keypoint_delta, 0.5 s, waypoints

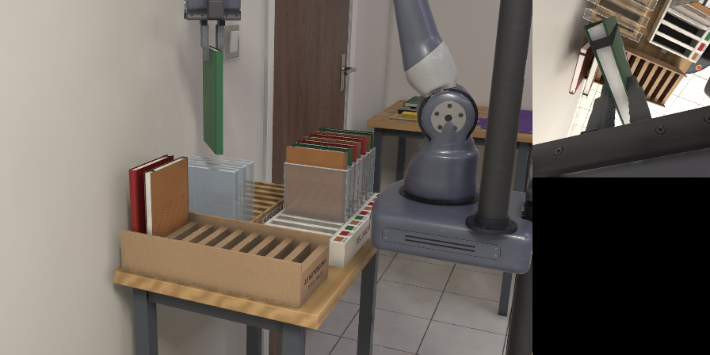R -111 136 1393, 0 100 0, 96 0 26, 17. Base. Camera 564, 0 28 96, 100 -2 0

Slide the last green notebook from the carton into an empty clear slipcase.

R508510581517499486486499517 B500500500
